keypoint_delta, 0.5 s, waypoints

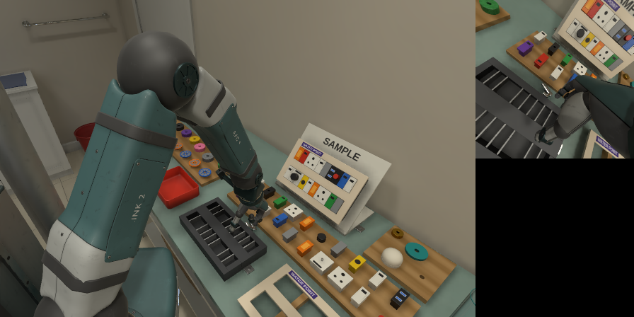R 15 643 567, -36 92 -14, 74 38 56, 54, tips 15 -1 124, 15 94 125, 6 44 74. Base. Camera 718, -1 58 81, 100 1 0

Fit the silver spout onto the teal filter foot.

R502501499496500497503503502t500500500i500500500m500500500 B500500500
